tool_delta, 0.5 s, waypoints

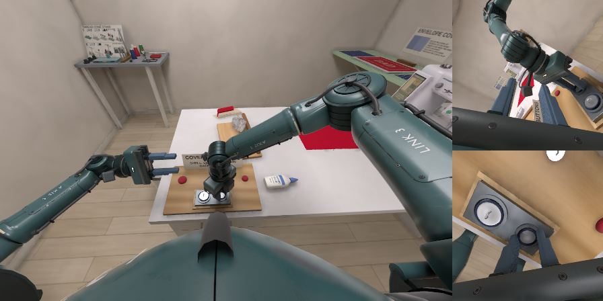R -17 509 276, 1 100 -1, 63 1 78, 28. L -158 351 290, 100 -1 5, 3 94 -33, 38. Base. Camera 558, 0 71 70, 100 0 0

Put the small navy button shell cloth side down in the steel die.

R500500501500500500515 L500500500 B500500500
